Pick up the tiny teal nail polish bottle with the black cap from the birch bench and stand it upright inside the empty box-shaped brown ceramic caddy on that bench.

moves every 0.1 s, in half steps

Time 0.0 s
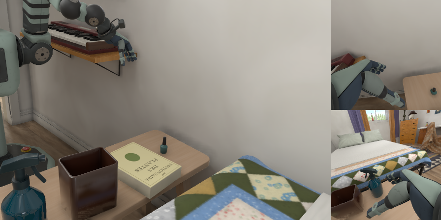C523 R394575409580560506499512401080t513490603i518589604m503590605r489590602e309508411 L470562508539591488471500404081t513510603i518411604m503411605r489410602e388495520

R498498502
L506506499500504502500t500499500i500501500r500503500
L513518496503510504500t500488503i500506502m500504501r500505500
R500500500 L525532493505518505500t500499500i500501500m500502500r500501500
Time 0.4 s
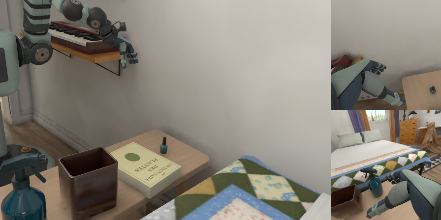C523 R394575410580560506499512401080t513490603i518589604m503590605r489590602e309507411 L472565507537592488466501406080t513506605i518414605m503412606r489414602e389495519

L535544490507526507500t500498501i500503501m500505500r500503500
L538554487509532506500t500499499i500503500r500504500
L540558487510534508500t500497500i500502500m500504500
L542560486510534508500t500495500i500500499m500505500r500505500
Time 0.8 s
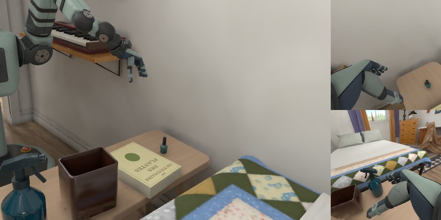C523 R394575409580560506499512401080t513490603i518589604m503590605r489590602e309508411 L481577504527595487444505417073t513503604i517420607m503416605r490417602e399499518

L544560486510534508500i500498499
L544560484510534508500t500496500i500501498m500505500r500505500
L544560484510534508500t500495501i500500499m500501500r500502500
L544558486510534508500t500483501i500503501m500504500r500502500
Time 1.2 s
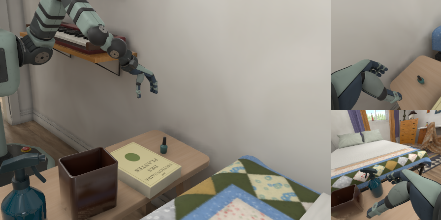C523 R394575409580560506499512401080t513490603i518589604m503590605r489590602e309508411 L491591501517598489424506435065t513498605i517422606m503421605r490421602e410505515

L546558484510536508500t500499500i500495499m500501500r500501500
L548556483510534508500t500499499i500500499m500505500r500505500
L548556483510534508500t500502499i500503499m500505500r500505500
L544556484510534508500i500508499r500505500
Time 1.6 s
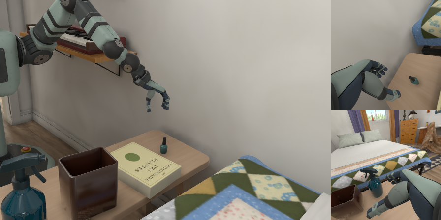C523 R394575409580560506499512401080t513490603i518589604m503590605r489590602e309508411 L501604498508600494410504457057t513494605i517422606m503426605r490426602e420514513

L540554485508532509500t500496500i500509500m500505500r500505500
L532550488507528507500t500496500i500509500m500505500r500505500
L523544492507524505500t500496500i500504500m500505500r500505500
L513536496505518503500t500496500i500504500m500505500r500505500
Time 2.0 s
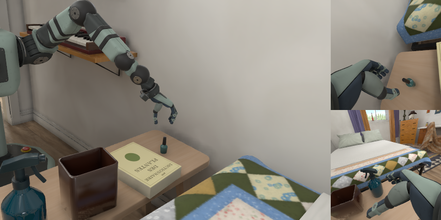C523 R394575409580560506499512401080t513490603i518589604m503590605r489590602e309507411 L508615495501600499403501477046t513490605i517431606m503431605r490431602e428524512

L506528497503514504500t500496500i500504500m500505500r500504500
L502516498t500496500i500503500m500502500
L500506500500502500500t501485498i500509499m500505499
Lt500499500i500501500m500501500
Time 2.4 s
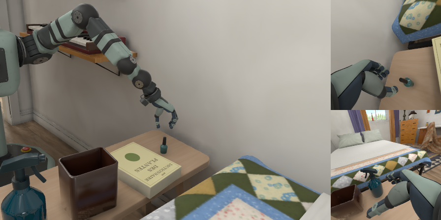C523 R394575409580560506499512401080t513490603i518589604m503590605r489590602e309507411 L508619495500600500402500481032t513481604i517438605m504436605r490435602e430527511

hold
hold
hold
L498496500
hold
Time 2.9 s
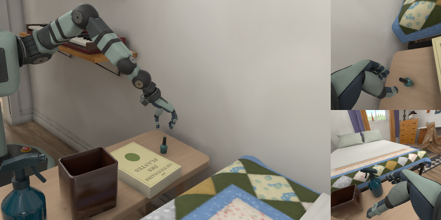C523 R394575409580560506499512401080t513490603i518589604m503590605r489590602e309507411 L508619495500600500402500481038t513486605i517435606m504436605r490435602e430527511

hold
L498498498
L501506494
L504518489
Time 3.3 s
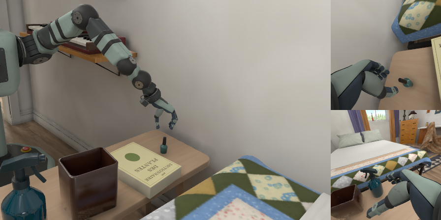C523 R394575409580560506499512401080t513490603i518589604m503590605r489590602e309507411 L508620494500600500402500481038t513486605i517435606m504436605r490435602e430527511

L504530489
L504536491502500500500t500498500i500502500m500502500r500502500
L503536493t500497500m500501500r500503500
L499530496t500492499i500505499m500503499r500507500
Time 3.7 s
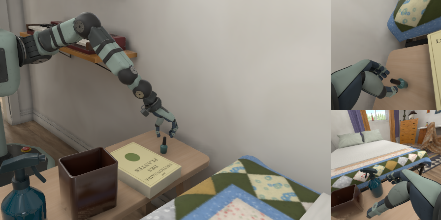C523 R394575409580560506499512401080t513490603i518589604m503590605r489590602e309507411 L509627492500600501402500481035t513485605i517437606m504437605r490436602e433533508

L500522500t500498500i500503500m500503500r500502500
L500514500t500496500i500506500m500505500r500504500
L498508500t500497500m500504500r500504500
Lt500496500i500504500m500505500
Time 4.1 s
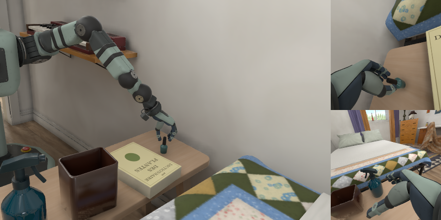C523 R394575409580560506499512401080t513490603i518589604m503590605r489590602e309507411 L510631492500600501402500481025t513479604i517443606m504442605r490442602e434536507

Lm500501500
Lt500493499i500505499m500502500r500506500
Lt500499500i500503500m500502500r500503500
Lt500496500i500505500m500505500r500505500
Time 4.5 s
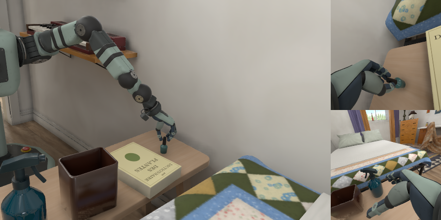C523 R394575409580560506499512401080t513490603i518589604m503590605r489590602e309507411 L509631492500600501402500481017t513475604i517447605m504444605r490447602e434536507

Li500504500m500505500r500505500
Lt500497500i500505500m500505500r500505500
Lt500496500i500505500m500505500r500505500
Lt500496500i500505500m500505500r500505500
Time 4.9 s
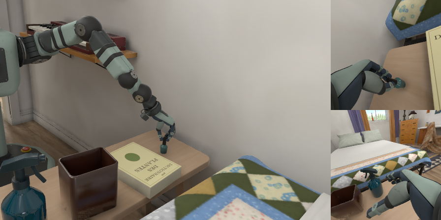C523 R394575409580560506499512401080t513490603i518589604m503590605r489590602e309507411 L509631492500600501402500481010t513473605i517451606m504450605r490452602e434536507

Lt500501500i501500500m500505500r500505500
Lm500505500r500505500
Li500499499m500505500
Lt500494499i499504499m500500499r500503500
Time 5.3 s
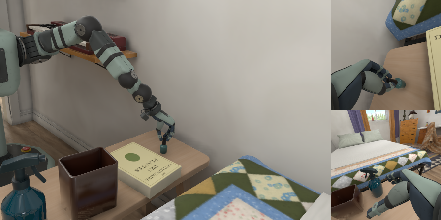C523 R394575409580560506499512401080t513490603i518589604m503590605r489590602e309507411 L509631492500600501402500481009t513474605i518451605m504455606r490457602e434536507

Lt501489497i499507498m500500498
Lt500490498i500506499m500499499
Lm500502499
Lt501491498i500507498
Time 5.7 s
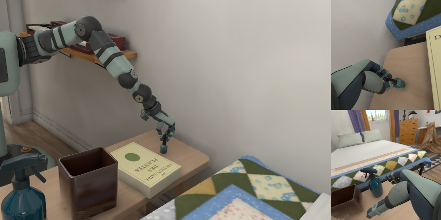C523 R394575409580560506499512401080t513490603i518589604m503590605r489590602e309507411 L509631492500600501402500481006t512471604i518452606m503453605r490459602e434536507

Lt501490497
Li499508497m500504499
L498494500
L498480498
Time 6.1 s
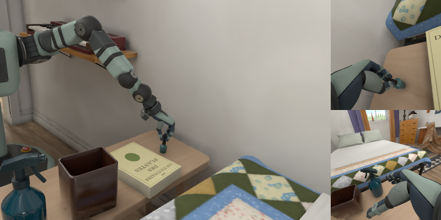C523 R394575409580560506499512401080t513490603i518589604m503590605r489590602e309507411 L509630492500600501402500481005t512471604i518453606m503454605r490459602e434536508

L495460495
L487436484500502500500
L476422470500506500500
L463422454500510500500
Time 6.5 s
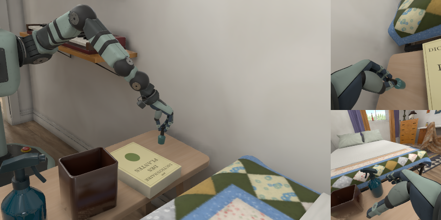C523 R394575409580560506499512401080t513490603i518589604m503590605r489590602e309507411 L506616487500600500401500485005t512471604i518453606m503454605r490459602e429527508

L455428441500514500500
L450438434500516500500
L447444432500516500500
L447448430500518500500
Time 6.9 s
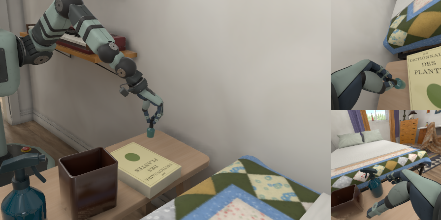C523 R394575409580560506499512401080t513490603i518589604m503590605r489590602e309507411 L495603472500600500400500496005t512471604i518453606m503454605r490459602e419518505

L446450426500518500500
L444452425500518500500
L444454427500518500500
L444454427498518500500
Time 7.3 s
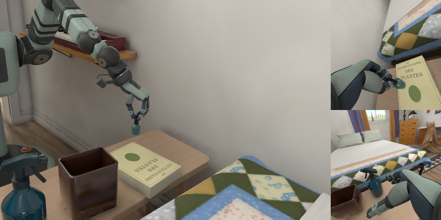C523 R394575409580560506499512401080t513490603i518589604m503590605r489590602e309507411 L483593455500600500401500510005t512471604i518453606m503454605r490459602e409513500

L446456424498518500500
L443458423500518500500
L441462423500518500500
L443468423500518500500t503490497i499508497
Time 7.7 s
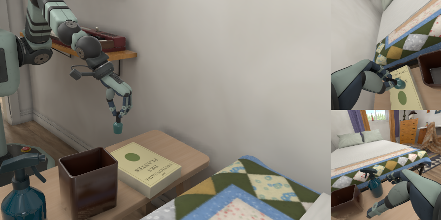C523 R394575409580560506499512401080t513490603i518589604m503590605r489590602e309507411 L471584438500600500403500524005t512471604i518453606m503454605r490459602e401511496

L443474419498518500500
L443486423498518500500
L448496428500516500500
L454506437500514500500e497526470
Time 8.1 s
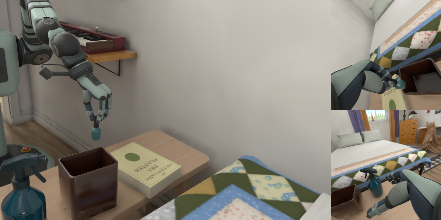C523 R394575409580560506499512401080t513490603i518589604m503590605r489590602e309507411 L459582421500600500407500536005t513471605i518453606m503455605r490459602e396514489

L465514449500510500500e510526478
L476516468e509522482
L484516480498502500500e506518487
Le505512493
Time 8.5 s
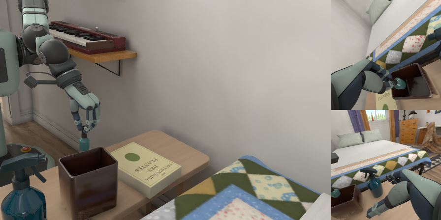C523 R394575409580560506499512401080t513490603i518589604m503590605r489590602e309508411 L454586414500600500408500540005t513471605i518453606m503455605r490459602e397518486

L498500500
hold
hold
Lt501490497
hold
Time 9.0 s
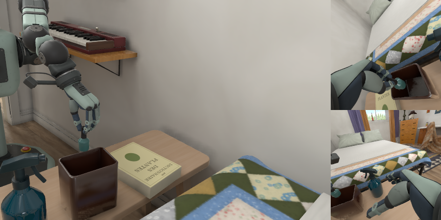C523 R394575409580560506499512401080t513490603i518589604m503590605r489590602e309508411 L454586414500600499408500540005t513471605i518453606m503455605r490459602e397518486

hold
L501500504
hold
hold
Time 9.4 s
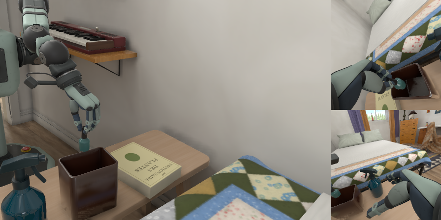C523 R394575409580560506499512401080t513490603i518589604m503590605r489590602e309508411 L454586414500600499408500539005t513471605i518453606m503455605r490459602e397518486

L500498502
hold
L502504502
L508518499502500500500
L511536496
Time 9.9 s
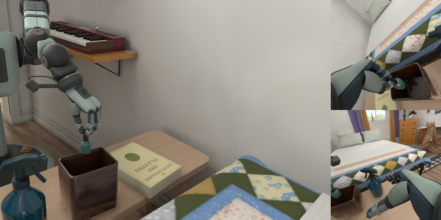C523 R394575409580560506499512401080t513490603i518589604m503590605r489590602e309508411 L455588414500600500408500539005t513471605i518453606m503455605r490459602e398520485

L510554498
L508566501
L504572501
L500576500
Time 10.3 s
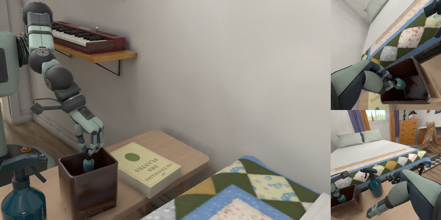C523 R394575409580560506499512401080t513490603i518589604m503590605r489590602e309508411 L457602413500600500408500539005t513471605i518453606m503455605r490459602e401526482

L498576502e528542485
L500572502e528544487
L502568502
L498558502
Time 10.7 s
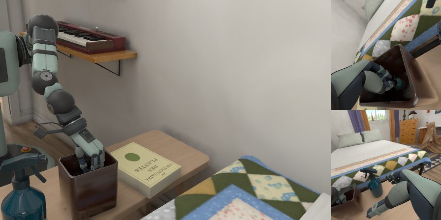C523 R394575409580560506499512401080t513490603i518589604m503590605r489590602e309507411 L457620413500600500408500539005t513471605i518453606m503455605r490459602e406535479

L498546502e517536493
L498536502e517532495
L500528502e511526496
L500518502t501490497i499509497m501502499
